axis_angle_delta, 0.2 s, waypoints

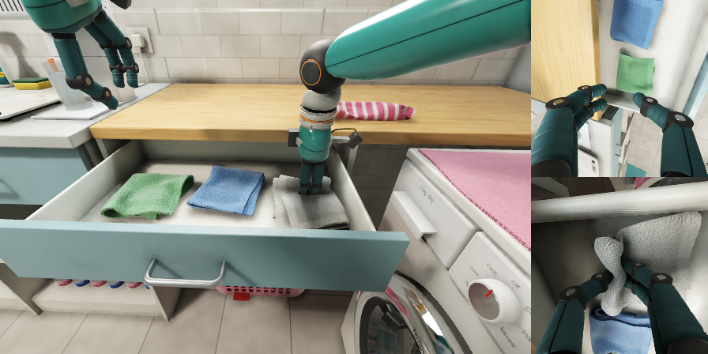R 592 -88 785, 13 -1 -99, -99 4 -13, 4, tips 0 -14 147, 12 7 148, -12 7 147. L 564 229 990, 36 -2 -93, -93 4 -36, 36, tips 0 27 146, 12 -26 146, -12 -26 146. Base. Head 0 33. Camera 197 0 1063, 84 0 -54, 0 -100 0

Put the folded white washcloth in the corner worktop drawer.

right position: 1.3 0.0 -0.1; rotation: -0.10 -1.00 -0.01 4.5; gripper: 0.0; thumb: 0.0 1.7 -0.7; index: 0.0 -1.3 -0.6; middle: 0.0 -1.3 -0.6
left position: 0.0 0.0 0.0; gripper: 3.7; thumb: 0.0 0.0 0.0; index: 0.0 0.0 0.0; middle: 0.0 0.0 0.0
base: 0.0 0.0 0.0
